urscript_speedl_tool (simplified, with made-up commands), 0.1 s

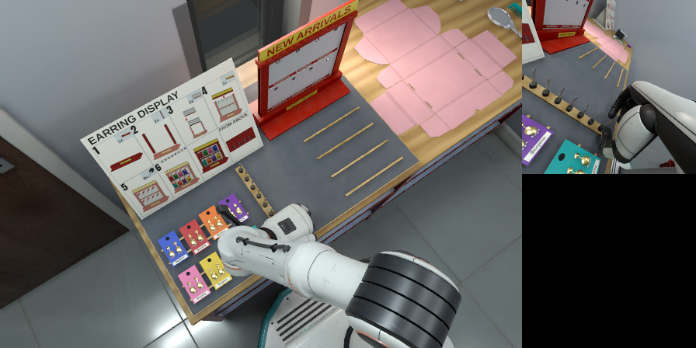R 73 1048 240, 5 100 3, 83 -6 56, 13, tips 24 41 155, 25 89 157, 8 61 105, -14 57 94, -31 56 84. Base. Camera 1096, 0 93 36, 100 0 0

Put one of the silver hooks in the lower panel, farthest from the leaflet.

speedl(in_tool([0.003, -0.005, 0.083, 0.00, 0.00, 0.00]), a=5)
rq_move(239)
set_thumb([0.002, 0.014, 0.000])
set_index([0.005, -0.016, -0.003])
set_middle([0.000, 0.000, 0.000])
set_ring([0.000, 0.000, 0.000])
set_little([0.000, 0.000, 0.000])
set_base([0.000, 0.000, 0.00])
